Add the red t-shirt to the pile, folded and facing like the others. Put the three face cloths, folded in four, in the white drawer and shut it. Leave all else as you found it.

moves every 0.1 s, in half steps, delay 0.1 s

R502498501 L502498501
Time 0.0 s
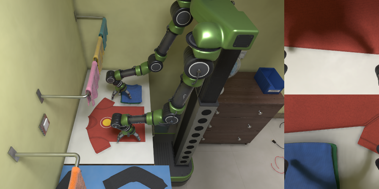C547 R469805528500600500400500498126t500425646i512574647m488574647e531717532 L489810433500600500600500502126t500575645i512426647m488426647e550720425

E490492
E465473
E432447
E404426
E392416
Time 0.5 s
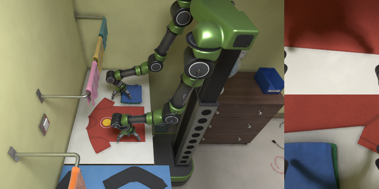C547 R469805528500600500400500498126t500425646i512574647m488574647e531717532 L489810433500600500600500502126t500575645i512426647m488426647e550720425

E401423
L502500500 E429445
hold
hold
hold
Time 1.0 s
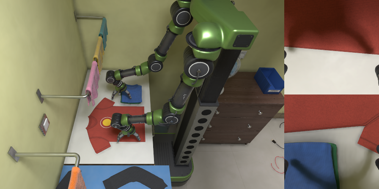C547 R469805528500600500400500498126t500425646i512574647m488574647e531717532 L489810433500600500600500502126t500575645i512426647m488426647e550720425

hold
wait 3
E507500
E526500
E554500
E585500
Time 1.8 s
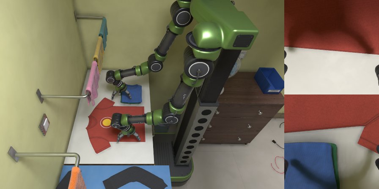C547 R469805528500600500400500498126t500425646i512574647m488574647e531717532 L489810433500600500600500502126t500575645i512426647m488426647e550720425

E614500
E637500
E654500
E662500
E662500
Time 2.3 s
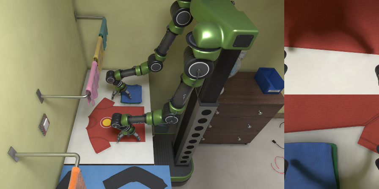C547 R469805528500600500400500498126t500425646i512574647m488574647e531717532 L489810433500600500600500502126t500575645i512426647m488426647e550720425

E653500
E637500
E614500
E584500
E551500
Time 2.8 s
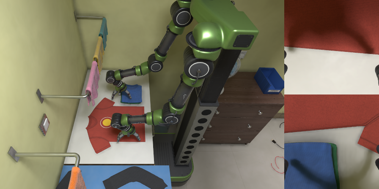C547 R469805528500600500400500498126t500425646i512574647m488574647e531717532 L489810433500600500600500502126t500575645i512426647m488426647e550720425

hold
hold
hold
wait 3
E499500
E487504
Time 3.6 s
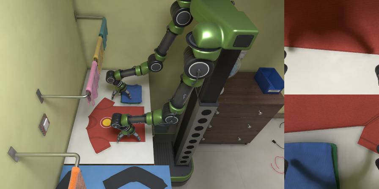C547 R469805528500600500400500498126t500425646i512574647m488574647e531717532 L489810433500600500600500502126t500575645i512426647m488426647e550720425

E463512
E431523
E399534
E373542
E354548
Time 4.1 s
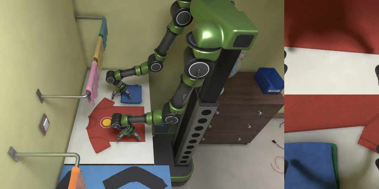C547 R469805528500600500400500498126t500425646i512574647m488574647e531717532 L489810433500600500600500502126t500575645i512426647m488426647e550720425

E345551
E347551
E359547
E381540
E410530
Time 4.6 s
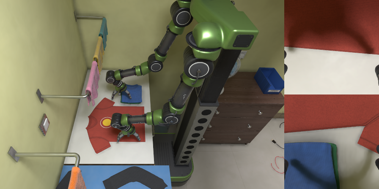C547 R469805528500600500400500498126t500425646i512574647m488574647e531717532 L489810433500600500600500502126t500575645i512426647m488426647e550720425

E445518
hold
hold
hold
hold
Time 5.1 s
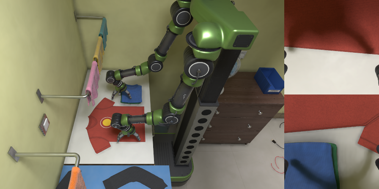C547 R469805528500600500400500498126t500425646i512574647m488574647e531717532 L489810433500600500600500502126t500575645i512426647m488426647e550720425

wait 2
R506498494500504500500t500503500i500497500m500497500 L498498500500496500500t500497500i500504500m500504500
R512498486500510500500t500511500i500489500m500489500 L492496502500490500500t500488500i500512500m500512500
R519498475500520500500t500512500i500489500m500489500 L486496504500480500500t500488500i500512500m500512500
R525498465500528500500t500511499i500490499m500490499 L480494507500472500500t500489500i500511500m500511500
R531496457500536500500t500511499i500490499m500490499 L474494507500464500500t500489500i500511500m500511500
R535496449500540500500t500511500i500489500m500489500 L468492509500460500500t500489500i500511500m500511500
